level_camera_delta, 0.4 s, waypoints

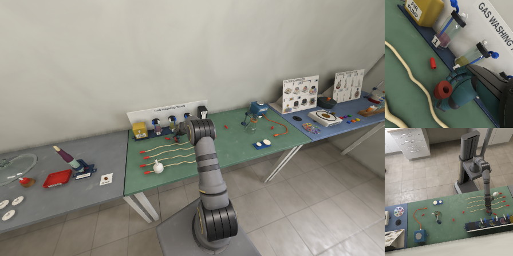R -111 695 637, -2 100 -1, -42 0 91, 53, tips 13 6 105, 18 72 106, 3 72 106. Base. Camera 724, 0 68 73, 100 0 0

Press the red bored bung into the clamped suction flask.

R500500500501500498494t500504500i500496500m501495500 B500500500
